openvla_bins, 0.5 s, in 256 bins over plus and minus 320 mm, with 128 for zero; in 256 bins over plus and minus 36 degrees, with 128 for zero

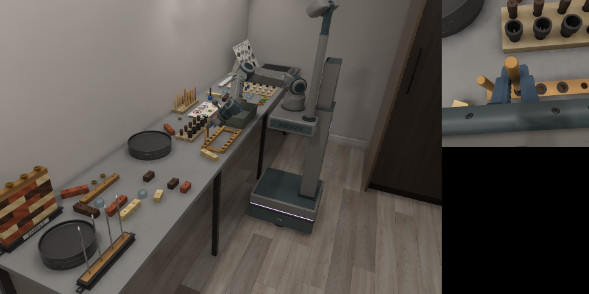R -79 -115 1944, -67 45 59, 40 -45 80, 11. Base. Camera 980, 3 -87 -50

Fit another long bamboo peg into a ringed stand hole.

128 132 131 128 128 128 0 128 128 128
